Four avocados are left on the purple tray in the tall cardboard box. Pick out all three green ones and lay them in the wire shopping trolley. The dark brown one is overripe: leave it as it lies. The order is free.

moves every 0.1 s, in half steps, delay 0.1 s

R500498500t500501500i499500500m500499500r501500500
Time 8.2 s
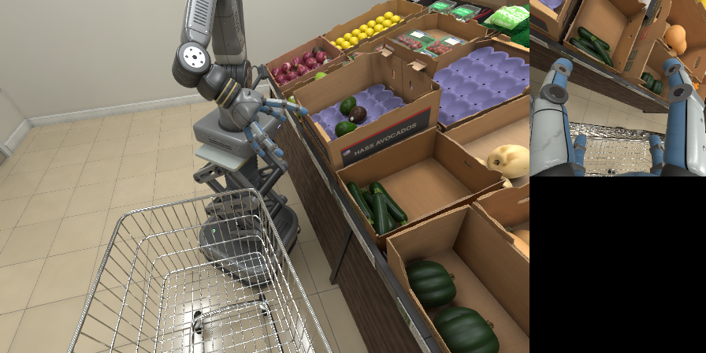C544 R504585368576564488490493401126t500427623i572500623m500572623r428500623e470515435

R510498506501500501500t500512500i488500500m500488500r512500500
R527496518502500504500
R547496534502500507500t500510499i490500499m500490499r510500499
R564494549502500510500t500507499i492500499m500492499r508500499
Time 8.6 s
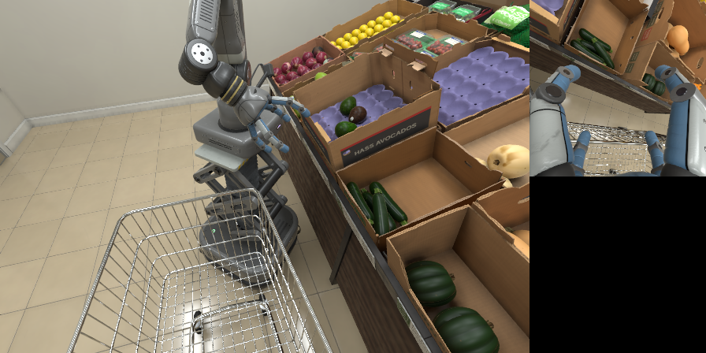C544 R508585371574566488490494401110t500438624i561500624m500561624r439500624e470515437

R573494562501498511500t500506500i496500500m500496500r504500500
R577492570501494511500t500500501
R577492576502490510500t500506501i482500500m500482500r518500500
R574492579504488511500t500501500i498500500m500498500r502500500
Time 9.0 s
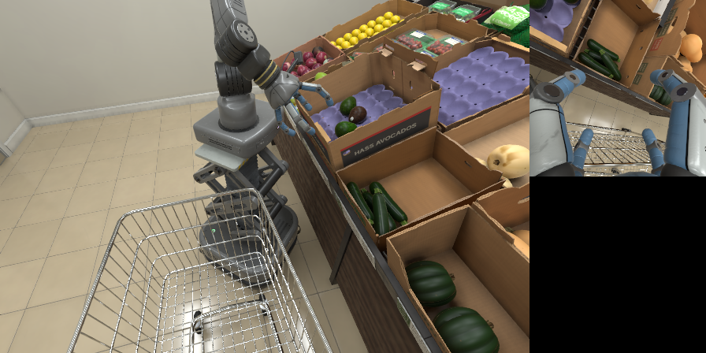C544 R524584384568572491493494400099t500443624i556500623m500556623r444500623e470514449

R569492582504488511500t500505500i491500500m500491500r509500500
R565492587502486510500t500499499i507500499m500507499r493500499
R561492591502486510500
R557492593501486511500m500506500r494500500
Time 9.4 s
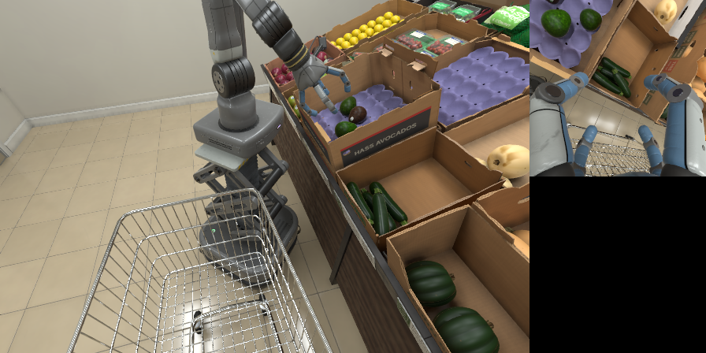C544 R539583403563578497502495400090t500447623i550500623m500550623r450500623e464515455

R553492595499486510500i503500500m500503500r497500500
R547492598499486510500
R541492598498488509500
R536494598498490509500
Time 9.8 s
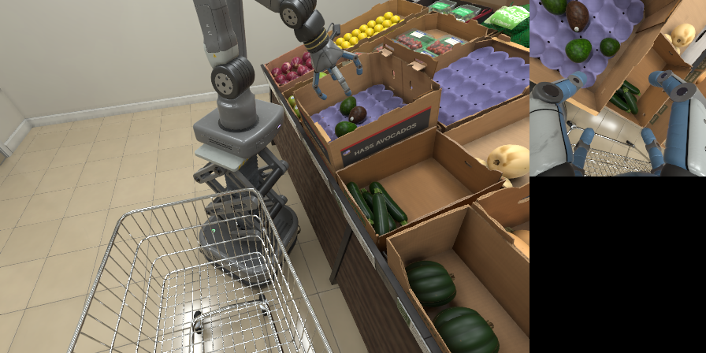C544 R551581424556583502512494401095t500446623i555500623m500554623r446500623e459516452

R528494592498492509500
R522494581496494507500
R515494567496496504500
R510494555497498503500
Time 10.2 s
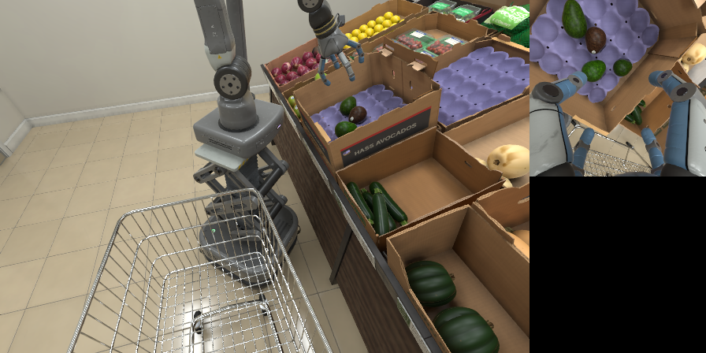C544 R557580443551586501517491402095t500446623i555500623m500554623r446500623e460515446

R505498534
R501498514
R499498501500500500500
hold
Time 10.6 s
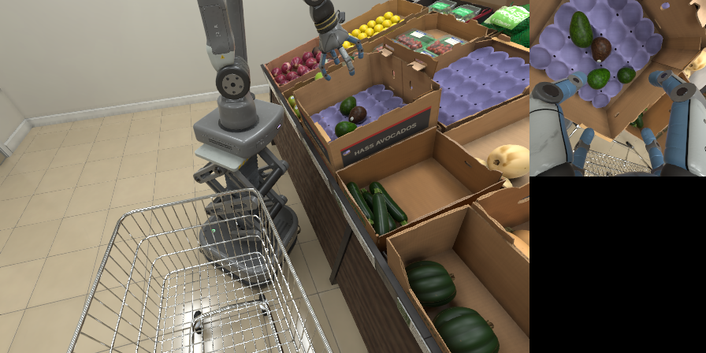C544 R558580449550587501518491402095t500446623i555500623m500554623r446500623e462515444

hold
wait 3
R497496497
hold
hold
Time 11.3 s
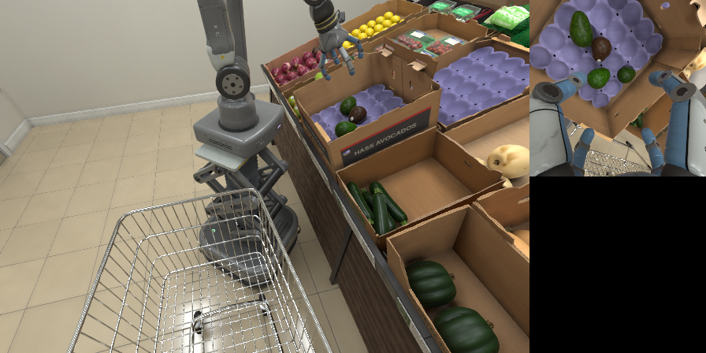C544 R558580449550587501518490402095t500446623i555500623m500554623r446500623e462515444

hold
R499502499
R499514499e501514501
R499528499e500532500
R499540499e500544500
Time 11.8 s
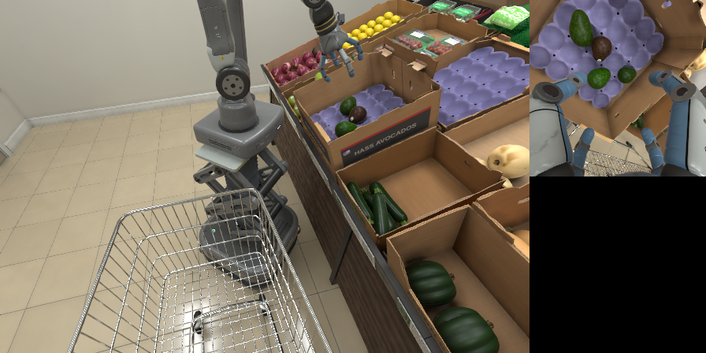C544 R558583449550587501518490402095t500446623i555500623m500554623r446500623e462516444

R499548499e503544500
R497550497e503542500
R499542499e500542500
R499536499e500542500
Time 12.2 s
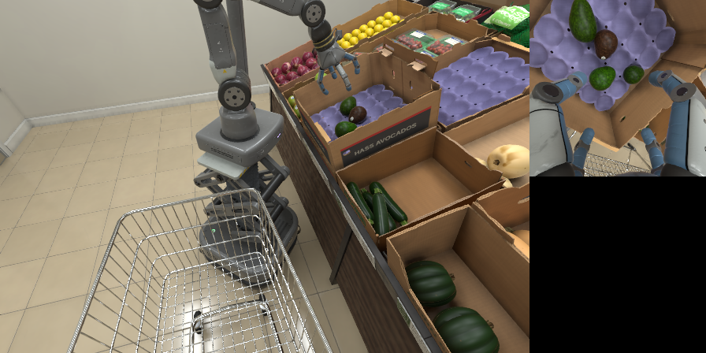C544 R558593449550587501518490402095t500446623i555500623m500554623r446500623e463525444

R497536500e500542500
R499538499e500542500
R499540499e500542500
R499540499e500542500
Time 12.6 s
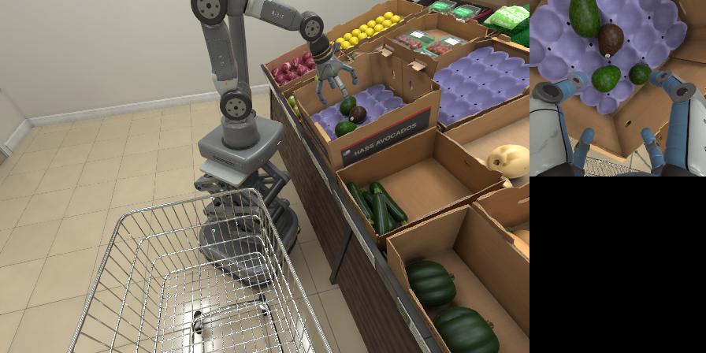C544 R558602449550587501518490402095t500446623i555500623m500554623r446500623e463534444

R499538499e500542500
R499532499e500542500
R499518499e497536500
hold
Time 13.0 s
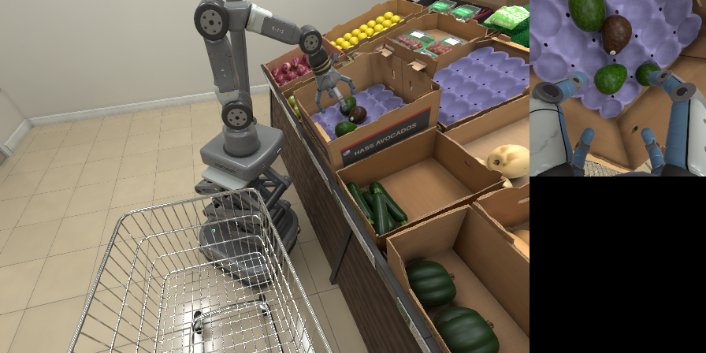C544 R558610449550587501518490402095t500446623i555500623m500554623r446500623e462543444

hold
hold
hold
hold
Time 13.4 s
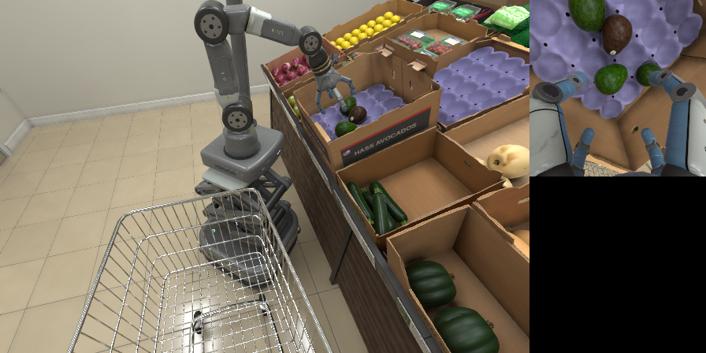C544 R558610449550587501518490402095t500446623i555500623m500554623r446500623e462545444

R506518500500498500500t500497500i503500500m500503500r497500500
R513538501499498501500
R517556502499496501500t500497500m500503500r497500500
R519566503499496501500
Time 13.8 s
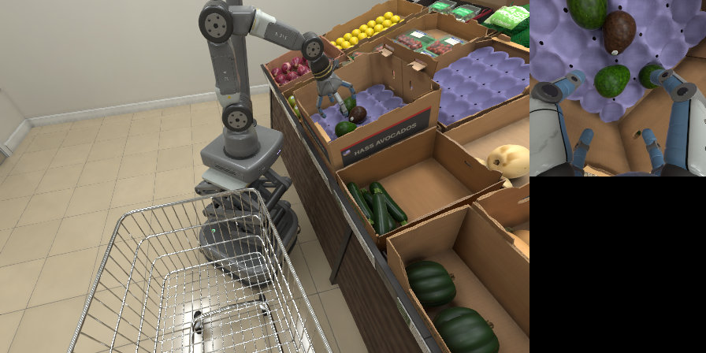C544 R560616449549587501519490402100t500443623i557500623m500557623r443500623e465545445

R520566502499496501500
R523562501497496500500
R523554501
R523546501t500507500i495500500m500495500r505500500
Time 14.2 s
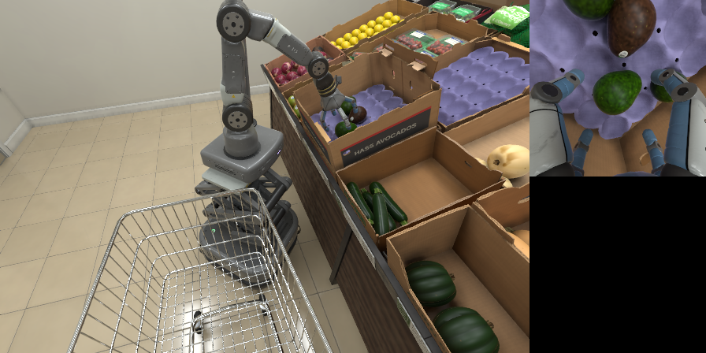C544 R565630450548588501522489403102t500442623i557500623m500557623r443500623e476545445

R521538500
R517530499i495500500m500495500r505500500
R513522498i495500500m500495500r505500500
R508516499i495500500m500495500r505500500
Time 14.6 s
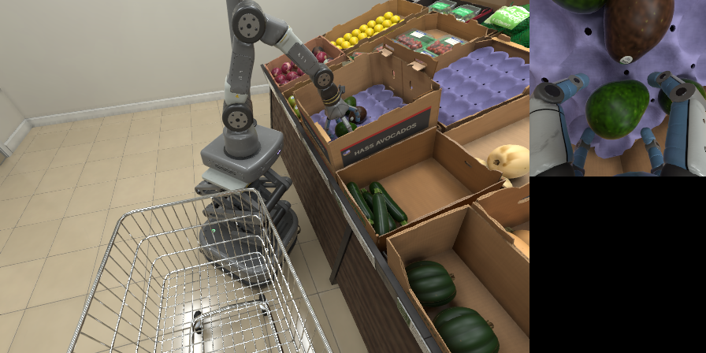C544 R569638450548588501522489403091t500449623i552500623m500553623r447500623e486546446

R503508500t500501500i495500500m500495500r505500500
Rt500502500i495500500m500495500r505500500
Rt500503500i495500500m500495500r505500500
Rt500503500i495500500m500495500r505500500
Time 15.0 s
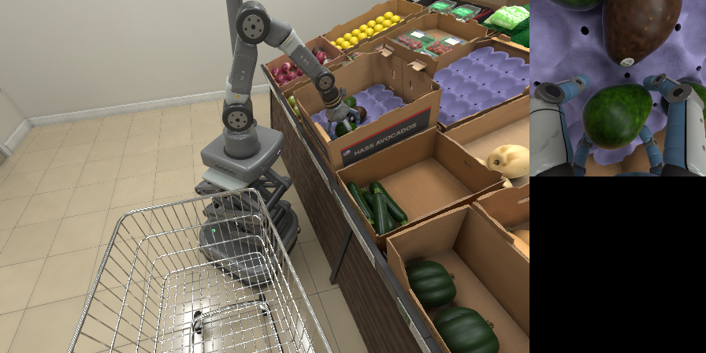C544 R570640450549587501522489403083t500450623i547500623m500547623r453500623e489547446

Rt500504500i495500500m500495500r505500500
Rt500504500i500500501m500495500r505500500
Rt500505500i501500500m500495500r500500499
Rt500505500m500495500r499500500
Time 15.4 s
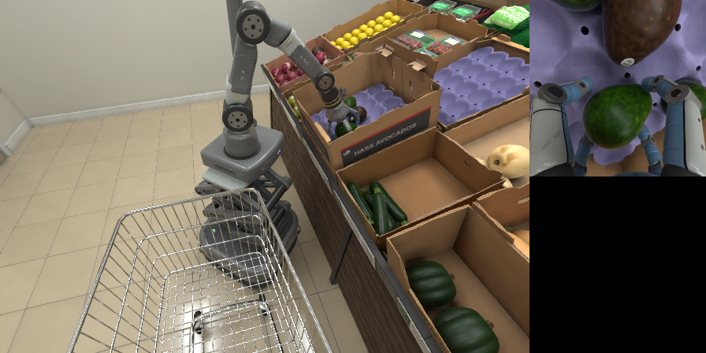C544 R570640450549587501522489403073t500455623i545500624m500541623r456500623e489547446

R499498499t500505500m500495500r499500500
Rt500505500m500495500
Rt500505500m500495500
Rt500505500m500499500
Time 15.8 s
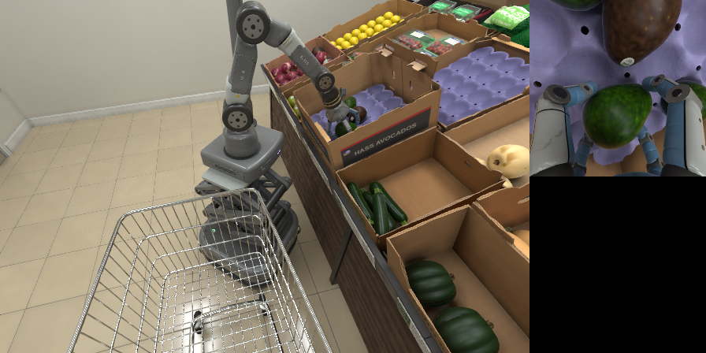C544 R570640450549587501522489403063t500461623i546500623m500537623r455500623e489547446

Rt500502500i496500500m500496499r504500500
Rt500505499i490500499m500490498r510500499
Rt500509498i485500498m500484496r515500498
hold
R497496497
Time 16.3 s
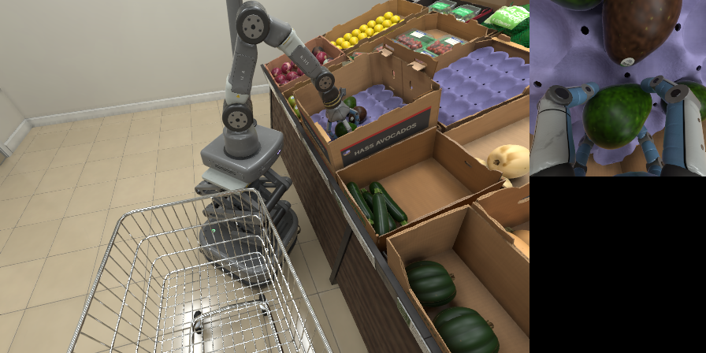C544 R570640450549587501522489403060t500463623i543500623m500536623r457500623e489547446

R491480495
R485460492500502500500
R476438484500506500500
R473422473503512500500
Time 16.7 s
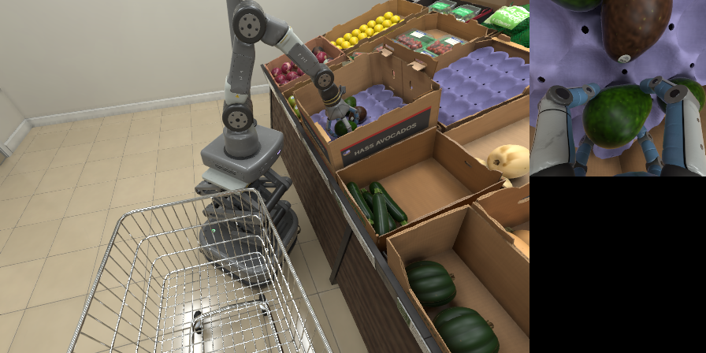C544 R569636449549587501522489403058t500464623i542500623m500535623r458500623e485546446

R472412462503516500500
R474408453503520500500
R475414446503522500500
R478426446503522500500
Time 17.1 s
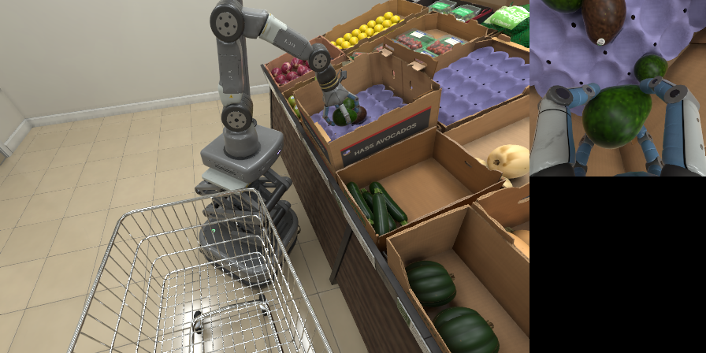C544 R563619441549587497511490401057t500464623i542500623m500534623r458500623e471545445

R480440450500520500500
R483454459500518500500
R490474475500512500500
R495490490
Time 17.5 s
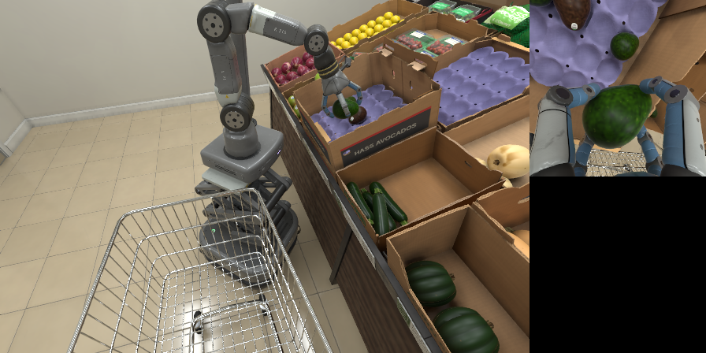C544 R559606431548587491496492400057t500464623i542500623m500534623r458500623e465545446

hold
R499496499
R497494495
R489488479501508499500
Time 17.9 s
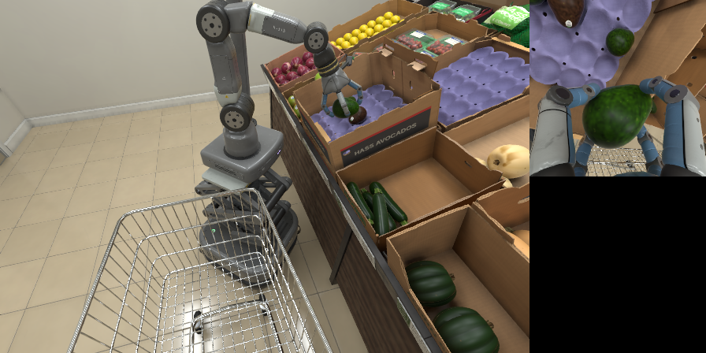C544 R559605430547587490494492401057t500464623i542500623m500534623r458500623e464545446

R478478462503516497500
R464470441503524497500
R456468429504530496500
R453470421504534496500
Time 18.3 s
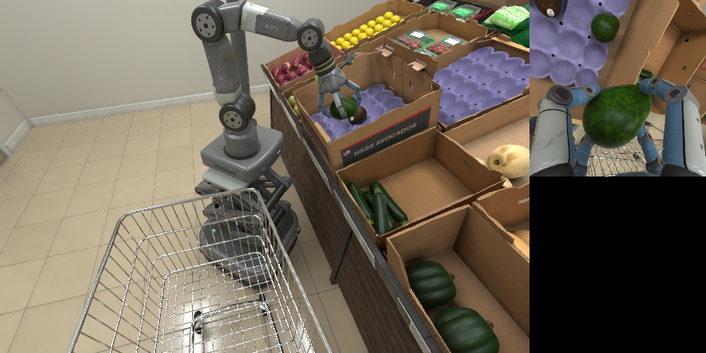C544 R554600420548587485481494402057t500464623i542500623m500534623r458500623e461545448

R452474418504536496500
R452480418503538497500
R452488418503538497500i488501498m499486496r513501498
R451494417503538497500i488501498m499486496r513501498
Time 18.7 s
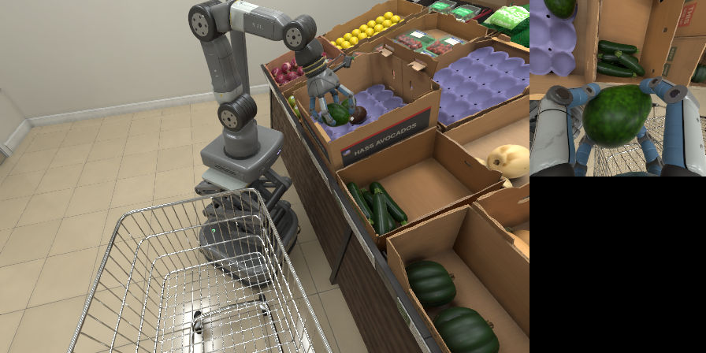C544 R544596403545586476455498410057t500464623i542500623m500534623r458500623e459546452

R451498417503538497500i489501498m499487496r513501497
R448502417503536497500i489501498m499487496r513501497
R445504417504536498500i489501498m499487496r513501498
R441506419504538498500i489501498m499487496r513501498
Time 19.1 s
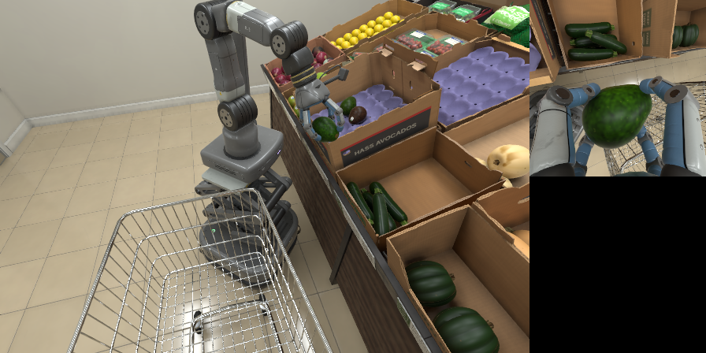C544 R533596385540586467433502425057t500464623i542500623m500534623r458500623e462546454

R438508419504538498500i489501498m499487496r513501498
R433510419504538498500i489502498m499487496r513502498
R429514421504538498500i489502498m499487496r513502498
R426516424503536500500i489502498m499487496r513502498
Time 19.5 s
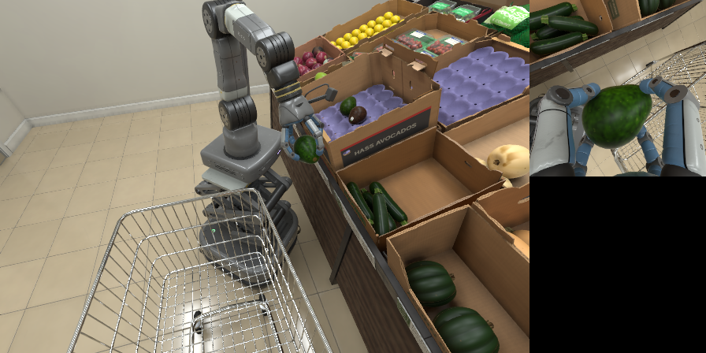C544 R519598367531586461416506447057t500464623i542500623m500534623r458500623e468545451

R423520427506536500500i489502498m498487496r513502498
R421524430506534500500i489502498m498487497r513502498
R418528433506534500500i489502498m498487497r513502498
R418534438506532500500i489502498m498487497r513502498
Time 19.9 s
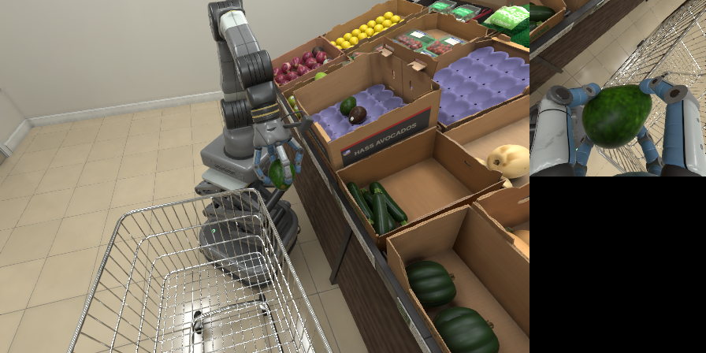C544 R502603352521588458405509470057t500464623i542500623m500534623r458500623e472545443

R420544443507530498500i489502498m498487496r513502498
R423552445507528498500i489502498m498487496r513502498
R427562449507526498500i489502498m498486496r513502498
R436572451507522501500i489502499m498487497r513502498
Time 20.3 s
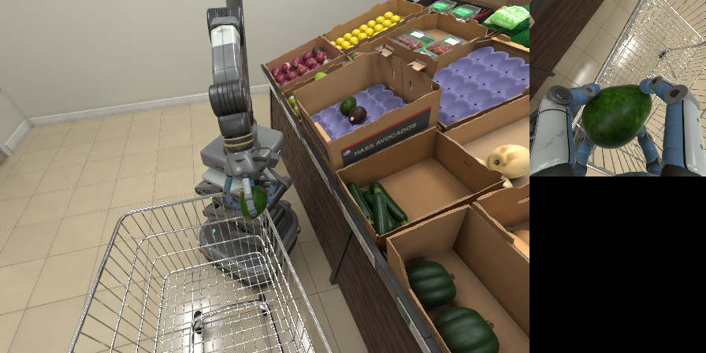C544 R485614340514590459401511491057t500464623i542500623m500534623r458500623e472546432

R445580457507518501500i489502499m498487497r513502498
R457588462508514499500i489502499m498487497r513502498
R467594465508510499500i489502498m498486496r513502498
R477600466509506502500i489502498m498486496r513502498
